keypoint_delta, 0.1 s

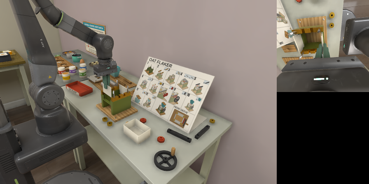R -157 402 819, 0 100 0, -76 0 -66, 3. Base. Camera 1431, 1 47 88, 100 -2 0

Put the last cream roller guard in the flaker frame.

R500505500497500497504500503 B500500500
